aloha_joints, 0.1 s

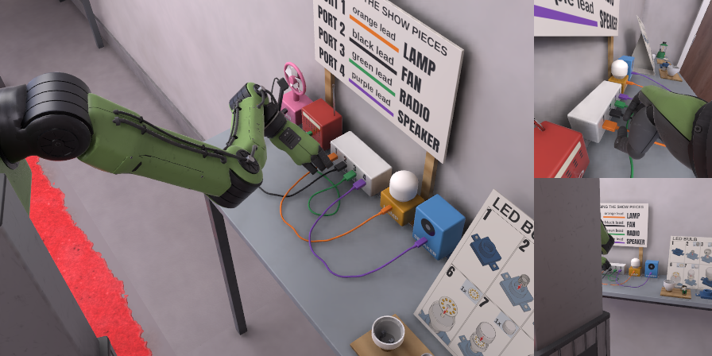R joints 2 44 74 -103 154, 307 -622 41, 11 -48 -87, -93 -37 8, 5, tips 18 33 106, 18 63 108, 6 43 74, -10 40 66. Torso joints 824. Base. Camera -696 -380 1127, 67 -7 -74, -20 -98 -8
[0.040, 0.763, 1.289, -1.806, 2.693, 0.05, 0.018, 0.033, 0.106, 0.018, 0.063, 0.108, 0.006, 0.043, 0.074, -0.010, 0.040, 0.066, 0.824, 0.000, 0.000, 0.000]

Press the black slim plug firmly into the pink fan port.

[0.025, 0.763, 1.364, -1.877, 2.819, 0.04, 0.017, 0.033, 0.106, 0.017, 0.061, 0.108, 0.006, 0.043, 0.074, -0.010, 0.040, 0.066, 0.824, 0.000, 0.000, 0.000]
